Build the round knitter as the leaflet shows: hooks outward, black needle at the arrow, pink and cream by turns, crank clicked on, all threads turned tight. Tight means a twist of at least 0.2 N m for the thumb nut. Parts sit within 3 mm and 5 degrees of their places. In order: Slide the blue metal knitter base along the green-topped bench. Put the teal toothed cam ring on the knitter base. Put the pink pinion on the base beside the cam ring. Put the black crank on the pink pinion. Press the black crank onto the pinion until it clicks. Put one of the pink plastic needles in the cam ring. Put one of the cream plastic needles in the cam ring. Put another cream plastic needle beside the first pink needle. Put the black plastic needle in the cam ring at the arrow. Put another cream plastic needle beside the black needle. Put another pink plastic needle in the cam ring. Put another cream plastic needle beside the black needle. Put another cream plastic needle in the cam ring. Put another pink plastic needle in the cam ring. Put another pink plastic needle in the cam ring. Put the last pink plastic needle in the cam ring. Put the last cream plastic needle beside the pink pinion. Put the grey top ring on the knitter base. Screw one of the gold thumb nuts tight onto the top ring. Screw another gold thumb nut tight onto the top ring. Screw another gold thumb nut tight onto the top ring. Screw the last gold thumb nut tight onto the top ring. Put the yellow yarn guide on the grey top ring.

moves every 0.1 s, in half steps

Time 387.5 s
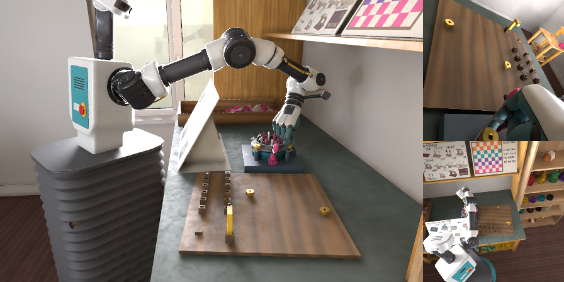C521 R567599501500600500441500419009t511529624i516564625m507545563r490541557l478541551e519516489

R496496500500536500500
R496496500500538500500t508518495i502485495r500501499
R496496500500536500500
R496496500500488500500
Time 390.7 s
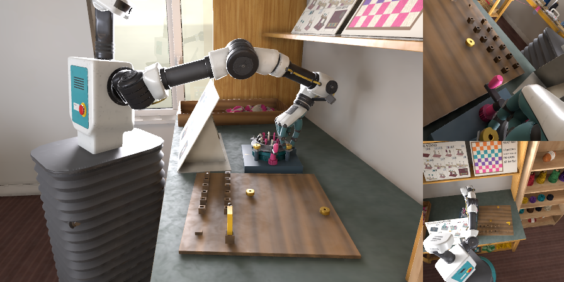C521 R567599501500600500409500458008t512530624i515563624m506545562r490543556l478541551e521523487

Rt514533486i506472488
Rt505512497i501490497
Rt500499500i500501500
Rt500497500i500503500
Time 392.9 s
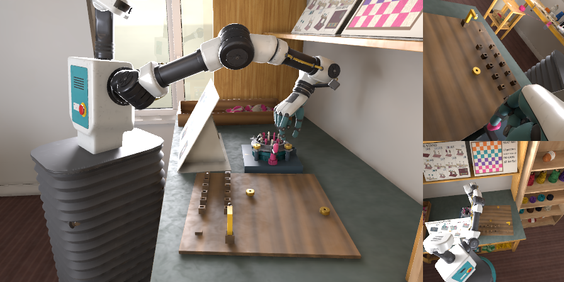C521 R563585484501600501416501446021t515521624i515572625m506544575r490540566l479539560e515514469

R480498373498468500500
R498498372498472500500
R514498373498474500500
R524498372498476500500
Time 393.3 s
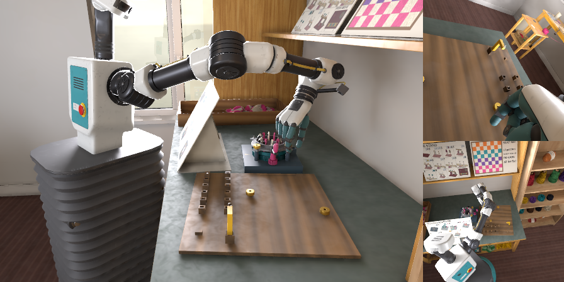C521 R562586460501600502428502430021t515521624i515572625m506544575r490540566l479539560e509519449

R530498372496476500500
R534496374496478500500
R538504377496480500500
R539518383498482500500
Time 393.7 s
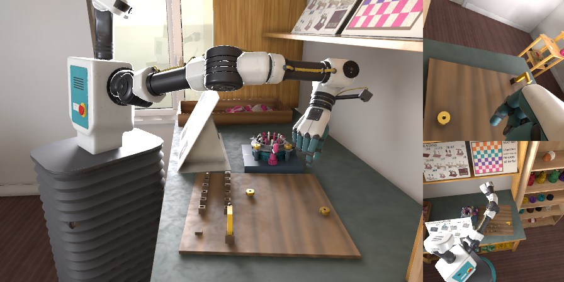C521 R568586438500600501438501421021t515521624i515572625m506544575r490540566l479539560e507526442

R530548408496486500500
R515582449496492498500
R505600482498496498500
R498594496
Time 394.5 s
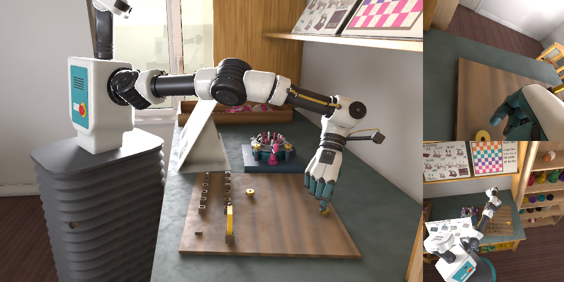C521 R574610423500600500445500417021t515521624i515573625m506544575r490540566l479539560e512534447

hold
hold
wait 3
R492494501
hold
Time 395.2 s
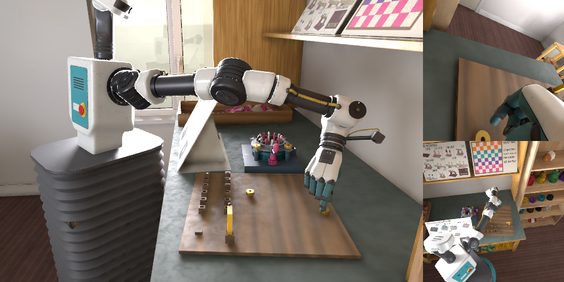C521 R574610423500600500445500416021t515521624i515573625m506544575r490540566l479539560e512534447

hold
hold
R492508501
R492518501
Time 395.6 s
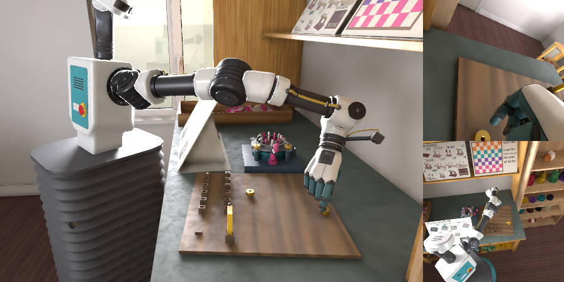C521 R573611423500600500445500417021t515521624i515573625m506544575r490540566l479539560e512534447

R494524500
R496520500
R494510500
hold
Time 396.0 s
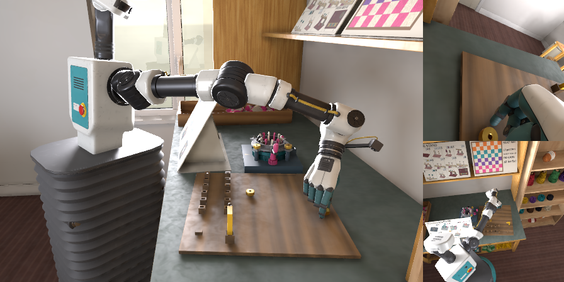C521 R573615423500600500445500416021t515521624i515573625m506544575r490540566l479539560e513536448

hold
R494496500
hold
hold
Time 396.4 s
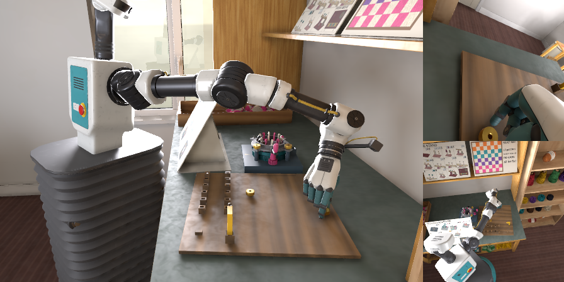C521 R573615423500600500445500417021t515521624i515573625m506544575r490540566l479539560e513536448

hold
Rt500510500i500490500
Rt501503500i500498500m500500499l500500499
Rt500503500i499498500
Rt500503500i500497500
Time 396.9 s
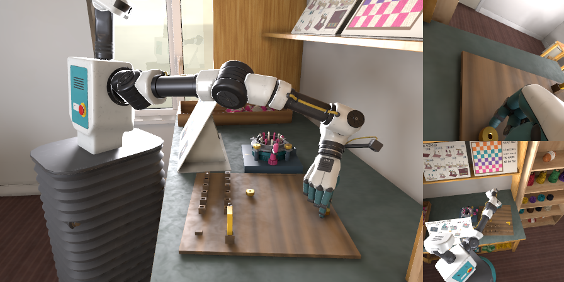C521 R573615423500600500445500416015t515526624i515569625m506544574r490540566l479539559e513536448

Rt500503500i500497500
Rt500504500i500496500m500500501
Rt500499500i500496500l500500501
Rt500503499i500497499
Rt501508498i501494498m500500497r500500498l500501498
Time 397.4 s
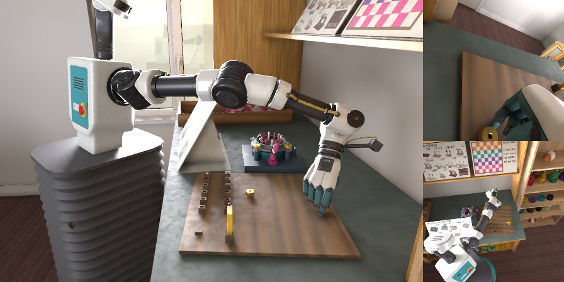C521 R573615423500600500445500416012t515527624i515565625m506543574r490540566l479539560e513536448

Rt501512497i501491497r500500497l501500497
Rm500500497l501500497
Rm500500497r500500497l501501497
Ri502491498m500500497r500500497l501500497
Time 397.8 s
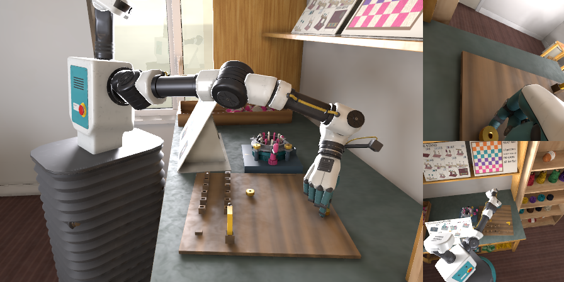C521 R573615423500600500445500416010t515529624i515565625m507544570r490540562l479540556e513536448

Rm500500497l500500498
Rm500500497r500500497l500500498
R494490500
R494466500m500500497r500501497l500501498
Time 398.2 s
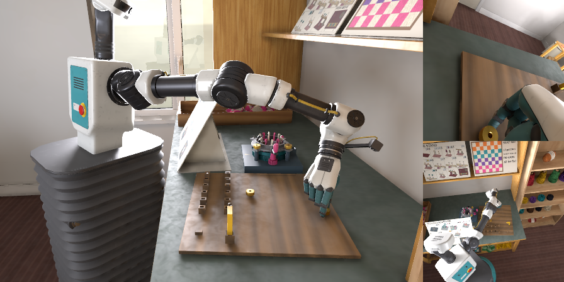C521 R573615423500600500445500416009t515529624i516565625m507544567r490540559l479540553e513536448

R494434502
R494402502m500500497r500501498l500501498
R492386505
R489384519500494500500
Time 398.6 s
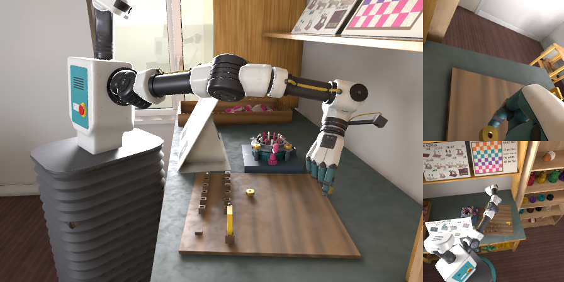C521 R574597424501600501445501416009t515530624i516565625m507544564r491541557l479541551e509531444

R487394541498486500500m500501499r499501499l500501499
R485432577498476500500
R485466607498466502500
R488492625500458502500
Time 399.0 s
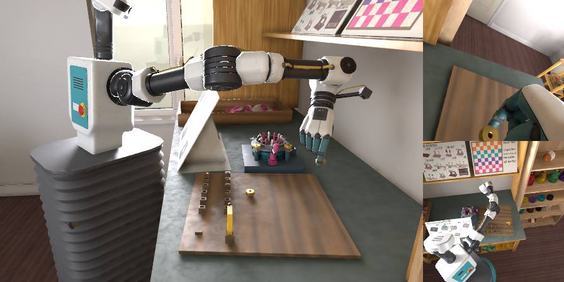C521 R572585440500600500461500408010t515530624i516565625m507545563r490542556l478542551e506525441

R492494629500452500500
R498496628500448500500
R502494628502444500500
R510496626502438500500
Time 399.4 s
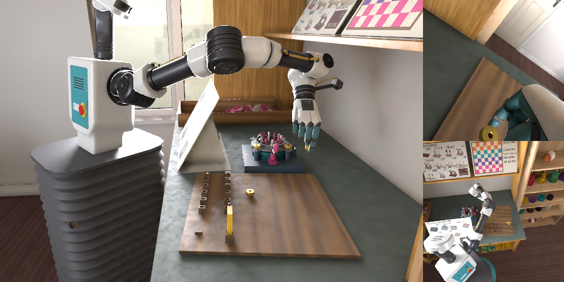C521 R572585464500600499495499400010t515530624i516565625m507545563r490542556l478542551e507515450

R518494619502434500500
R525494609502432500500
R530492594502432500500
R535492580502430500500
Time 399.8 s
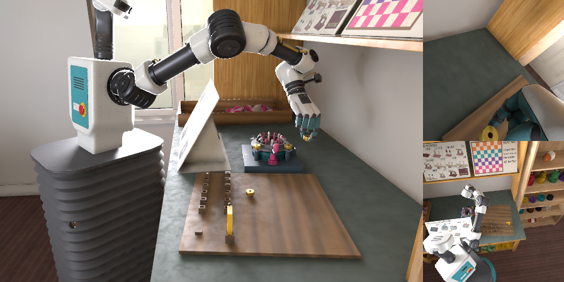C521 R577585484500600499539499408010t515530624i516565625m507545563r490542556l478542551e509505462

R536492564502432500500
R525494539502454500500
hold
R502496504
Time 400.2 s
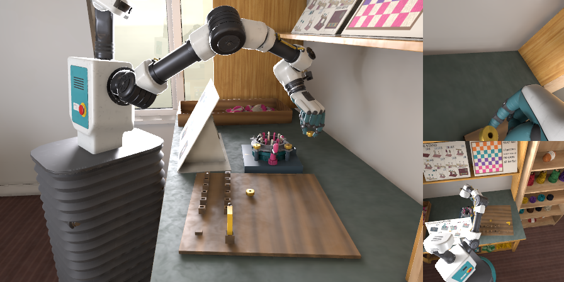C521 R582584491499600500561500421010t515530624i516565625m507545563r490542556l478542551e508503466

R498496500502500498500
hold
hold
R498494500
B501502498
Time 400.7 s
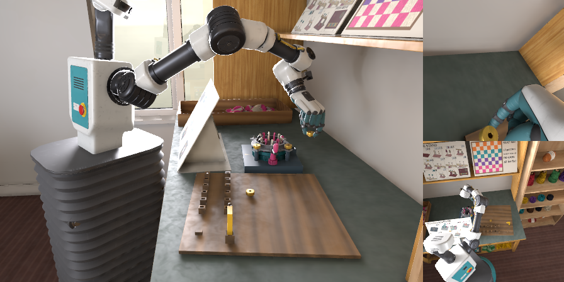C521 R582584491500600500561500421010t515530624i516565625m507545563r490542556l478542551e508503465

B505509494
B510518488
B516528482
Rt502509498i501490497r500501499 B522537477
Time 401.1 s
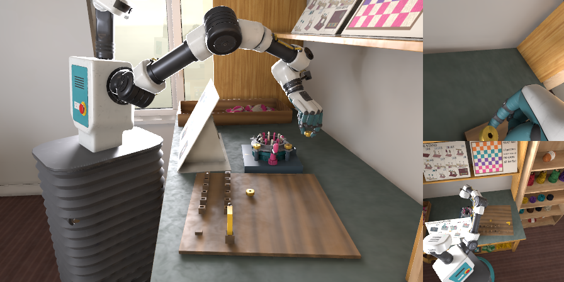C521 R579584492500600501559500419010t515530624i516565625m507545563r490542556l478542551e505503470

B526545471
B530551467
B534556463
B536559461
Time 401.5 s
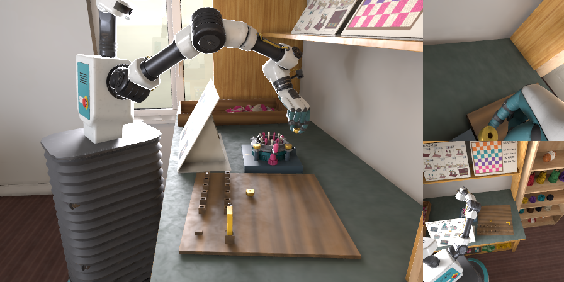C521 R571584499500600500551500414010t516529624i516565625m507545563r490543556l478542550e495503484

B536560460
B536560461
B536560461
B534556463
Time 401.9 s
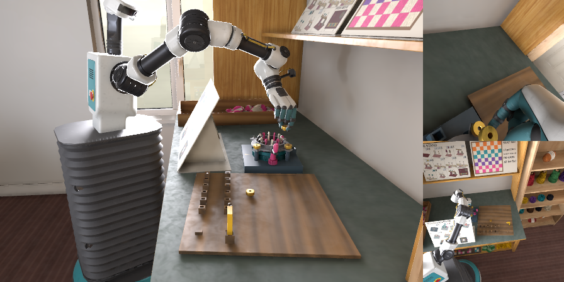C521 R563584509500600500541500409010t516529624i516565625m507545563r490543556l478542550e486503501

B531552466
B527545471
B522537476
B517528481
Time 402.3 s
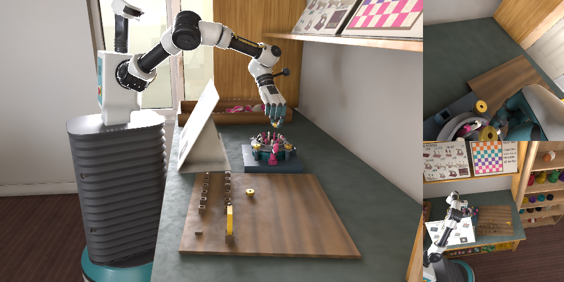C521 R558584517500600500533500406010t516529624i516565625m507545563r490543556l478542550e480503515

B511519487
hold
Rt500510498
hold
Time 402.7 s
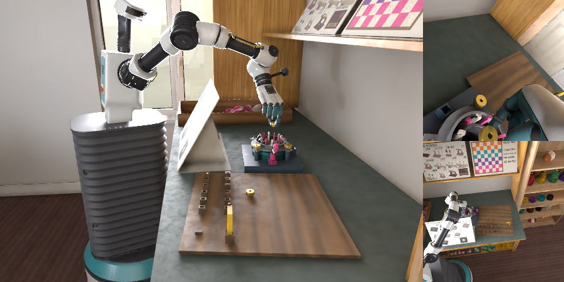C521 R556584518500600500531500405010t516529624i516565625m507545563r490543556l478542550e478504518

hold
hold
hold
R497496503
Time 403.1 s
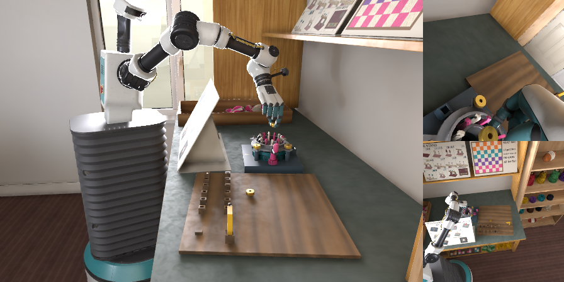C521 R556584518500600500531500405010t516529624i516565625m507545563r490543556l478542550e478503519

hold
hold
hold
hold
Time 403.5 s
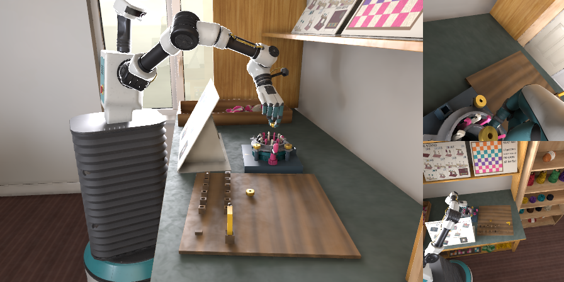C521 R556584518500600500531500405010t516529624i516565625m507545563r490543556l478542550e478503519

R516496521500478500500
R537498541500456500500
R551512552500442500500
R551528548499442498500
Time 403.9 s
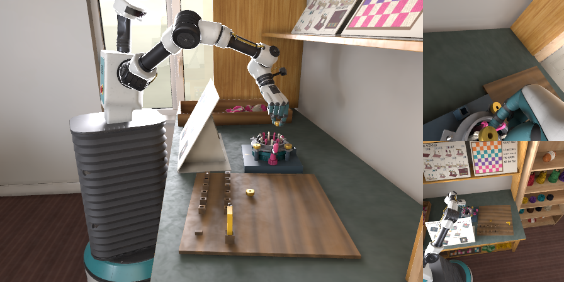C521 R562585524500600500552501414010t516529624i516565625m507545563r490543556l478542550e480502522

R535548531499458498500
R517552514499478498500
R502538504502492499500
hold
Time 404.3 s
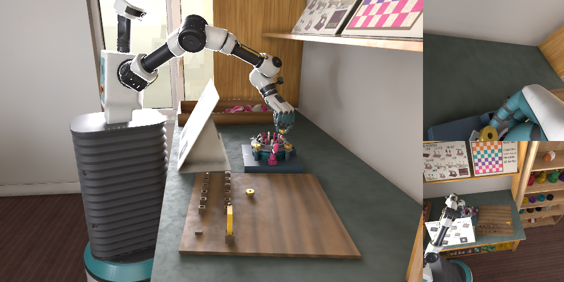C521 R568595528500600500568500426010t516529624i516565625m507545563r490543556l478542550e484506525

hold
hold
hold
hold
R498496501
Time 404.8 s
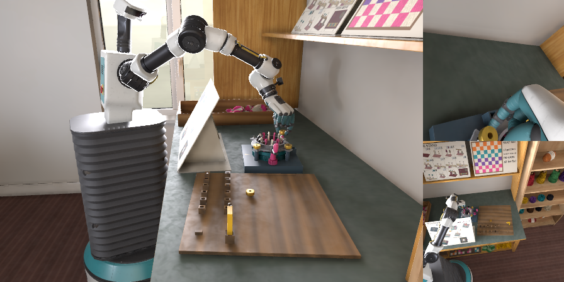C521 R567595528500600501568500426010t516529624i516565625m507545563r490543556l478542550e484506524

R500496500
R500496500
hold
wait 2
R496500500t499510497
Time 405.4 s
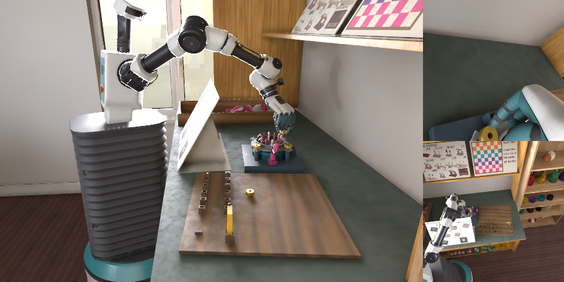C521 R568595528500600500568500426010t516529624i516565625m507545563r490543556l478542550e485506525

R494506501498500501500
R494508501
R496508502
R498508501
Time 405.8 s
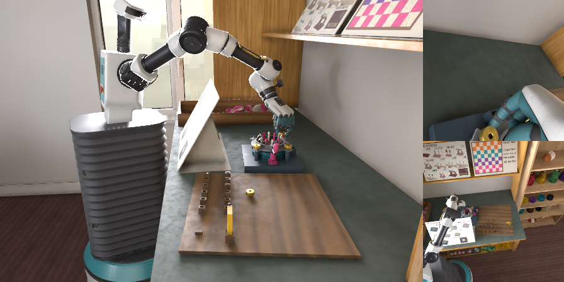C521 R568597528499600500568500426010t514529624i516565625m507545563r490543556l478542550e485507525

R496508500
Rt502510498
R496500500
R496496502
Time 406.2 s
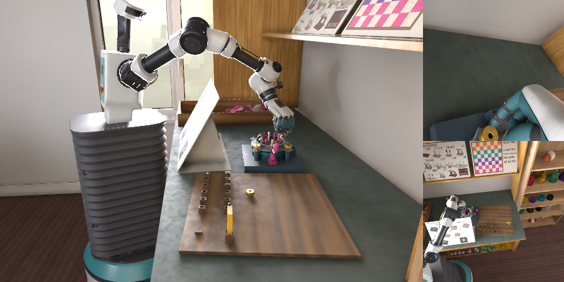C521 R568598528500600500568500427010t515529624i516565625m507545563r490543556l478542550e486507525

hold
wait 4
R496494502t501506499i501494499
R497492503t500501500i500499500
Rt500498500i500502500
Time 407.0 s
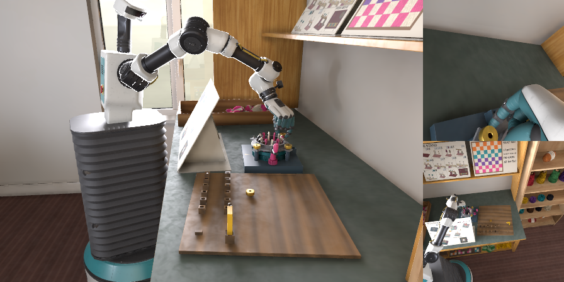C521 R567598528499600500568500426011t515529625i516566625m507545563r490543556l478542550e486507525

R499494503t500496500i500503500
R508494509
R512496519499500498500
R499496529t500498500m500499505r500499502l500499501
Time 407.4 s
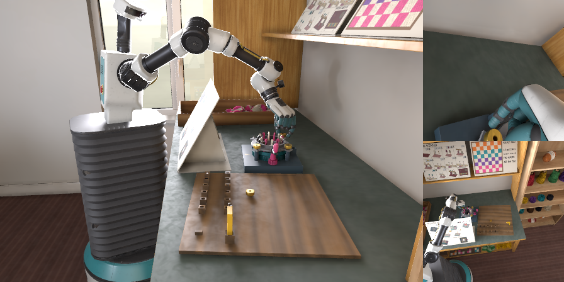C521 R569598530500600500568500426016t515526625i516569625m507545563r490543556l478542550e487507528

R479496533i499500500m500499506r500498506l501498505
R474496516i499501500m500500506r500499504l500498504
R481496495m500500506r500499503
R478498479i500493499r500500502l500500502
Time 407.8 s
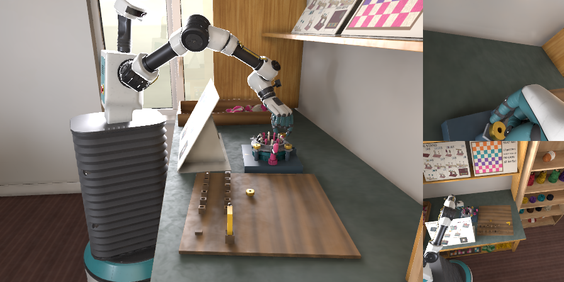C521 R567598532501600499568499427020t515524624i516576626m507544571r490541560l478540554e486505528

R470498476i499491499
R464498483i499489499r500500502
R471496489i500487498r500500502l501500502
R508496473i501487498
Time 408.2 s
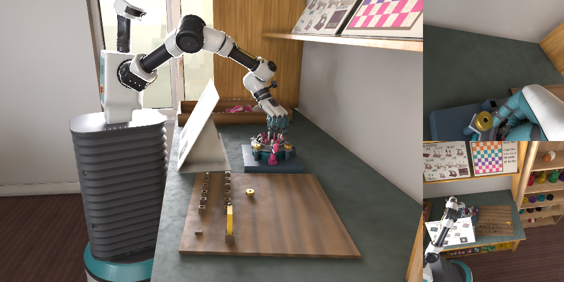C521 R562598528501600500568499427017t515524624i514570625m507544573r490541563l479540557e482506522

R543496453
R545498463i501495499r500499501
R524498496i500503501l500499501
R515496520i500506501r500499501
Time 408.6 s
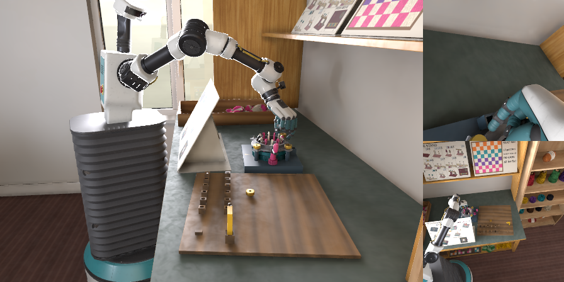C521 R569598524499600499568500427019t510520625i515565625m507544573r490540564l479539558e485509523

R520496526t505506499r500500501
R526496519
R522494516t511509499
R490496533t511513499
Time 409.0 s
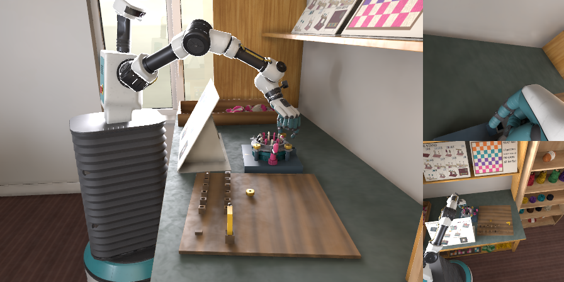C521 R573598528500600499568500427022t516519625i515569625m507544573r490540565l479539558e489509529

R454496550t506515498
R448494536t501505500m500500501
R467492504t497498501i500501500l500500501
R476498480t496495501
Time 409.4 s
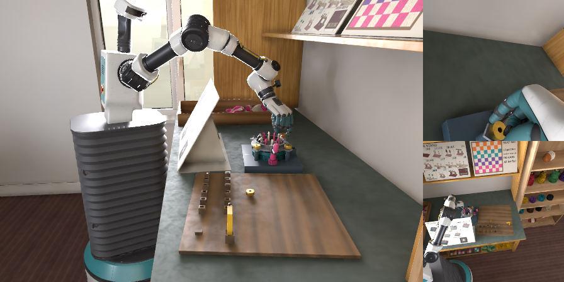C521 R567598532501600499568499427018t517527624i517576626m507544574r490540565l478539559e486505528

R472498475i499493499
R466496482i498491499
R471496489i499488499
R508496473i500488498
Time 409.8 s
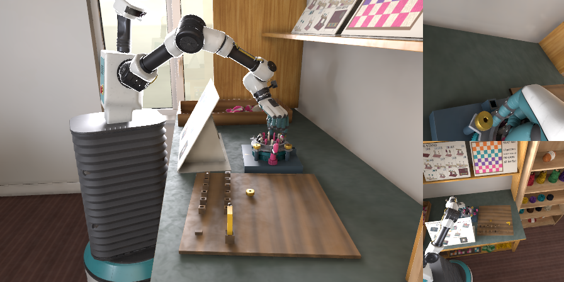C521 R562598528501600500568499427018t515524624i514571626m507544574r490540565l478539559e482506522

R545498452
R545498463i500495499
R523498497i500502501r500500501
R514494522i500505501
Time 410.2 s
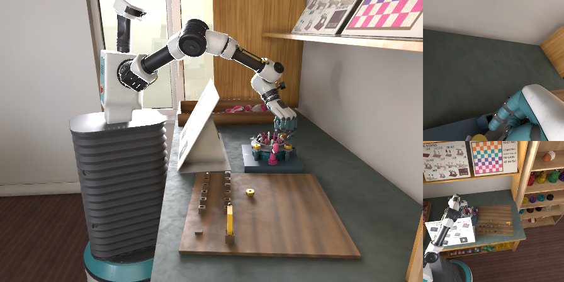C521 R569598524499600500568500427020t511519625i515566625m507544574r490540566l478539559e485509523

R520494526t504506500
R528494519t507507499
R523494514t509510499
R489496531t509514499
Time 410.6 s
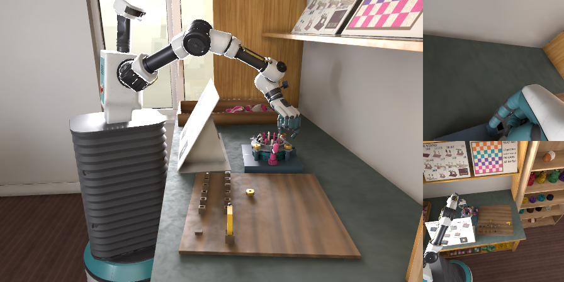C521 R573598528500600499568500427022t517519625i515569625m507544574r490540566l478539559e489509529

R453496548t504515498
R447494538t500506499
R467492505t498498500
R477498482t497495501
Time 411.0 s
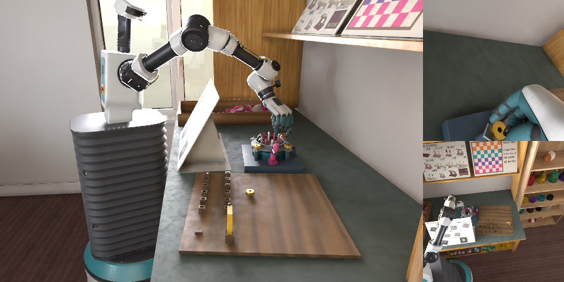C521 R567598532501600499568499427017t517528624i516576626m507544574r490540566l478539559e486505528

R472498475t497495501i498493499
R464496483i499490499
R471496489i499488498
R508496473i501488498
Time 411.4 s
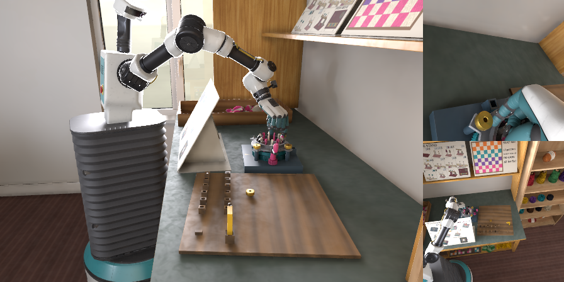C521 R562598528501600500568499427018t515524624i514571625m507544574r490540566l478539559e482506522

R545498452
R545500463i501495499
R524498496i500502501
R515494520i500505501
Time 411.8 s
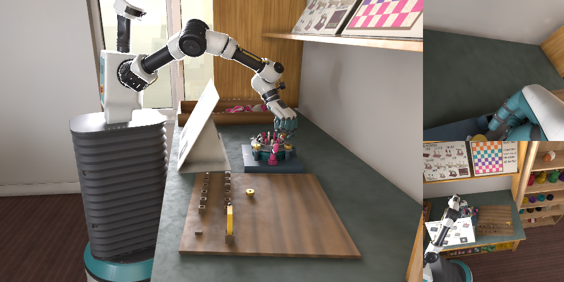C521 R569598524499600500568500427020t510519625i515566625m507544574r490540566l478539559e485509523

R520494526t505506500
R526496519t508507500
R522496516t511510499
R490496533t510514498
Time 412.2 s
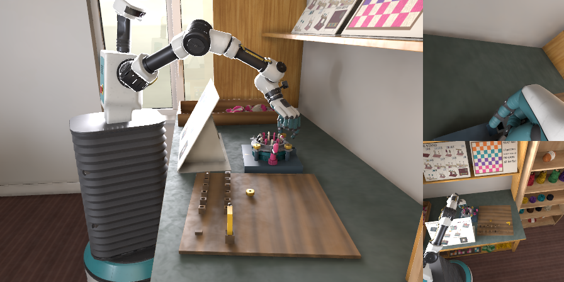C521 R573598528500600499568500427021t517520625i515569625m507544574r490540566l478539559e489509529

R454496550t505514498
R448494536t500505499
R467492505t497498501
R477496482t496495501
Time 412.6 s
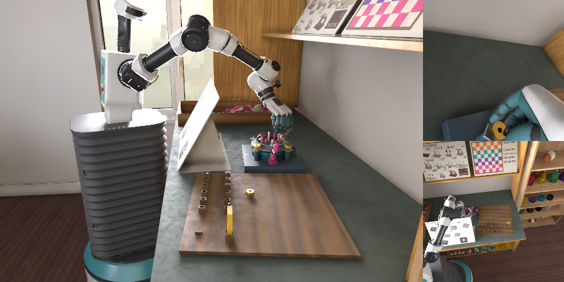C521 R567598532501600499568499427017t517527624i516576626m507544574r490540566l478539559e486505528

R472498475i499493499
R466498482i498491499
R467496490i499489499
R494496485i500488499
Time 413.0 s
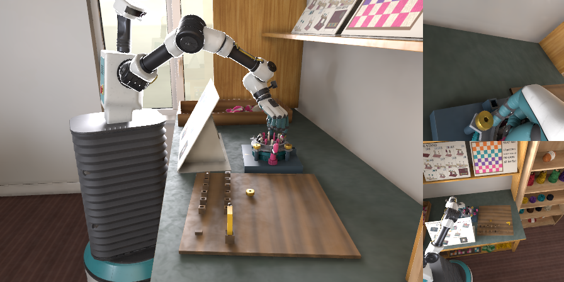C521 R562598529500600500568499427019t515524624i514573626m507544574r490540566l478539559e483506522

R520496472i501491499
R525498472i501492498
Ri500499499
Ri500504500
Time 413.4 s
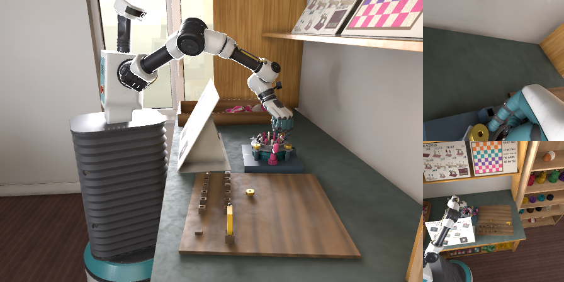C521 R566598525500600500568500426015t515524624i515564624m507544574r490540566l478539559e483508521

Ri500506501
hold
hold
R510498489
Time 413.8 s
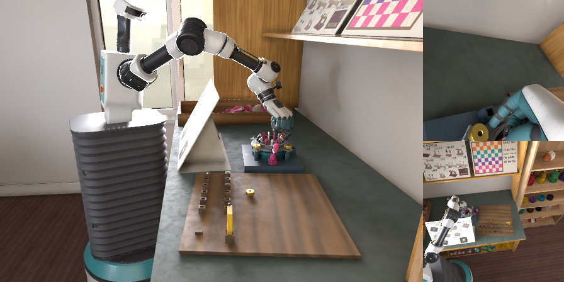C521 R566598525500600499568500426017t515524624i515569625m507544574r490540566l478539559e483508521

R521498482
R520498491
R511496510
R514496522t502506499
